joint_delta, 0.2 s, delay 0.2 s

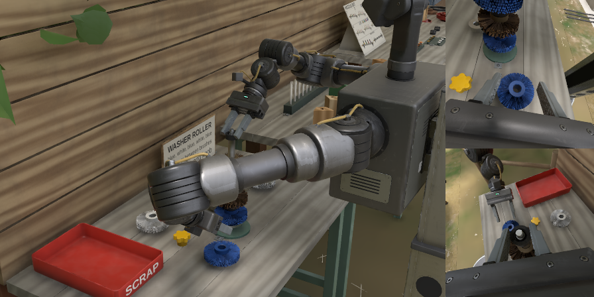R joints 81 18 -63 111 -66 -4 -86, 476 79 317, 6 76 -65, 100 -8 0, 34. L joints 88 65 -118 114 -28 24 -133, 412 245 117, -5 -77 -64, -100 6 0, 66. Torso joints 700. Camera -325 1299 914, 51 -76 -41, -83 -56 0

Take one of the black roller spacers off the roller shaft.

R561543546513464583537490 L605515552580459468668500
